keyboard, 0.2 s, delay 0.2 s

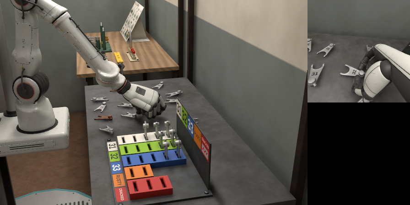R -26 658 1450, 14 91 39, 97 -4 -25, 7, tips 25 45 154, 26 84 156, 9 62 93, -14 58 83, -30 58 75. Base. Camera 665, -1 38 92, 100 2 0

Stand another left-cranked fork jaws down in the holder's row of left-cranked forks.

> d12 r30 s24 k7 q5 l7 x7 thumb 0 3 -1 index 1 -2 -1 middle 0 1 -1 ring -1 2 0
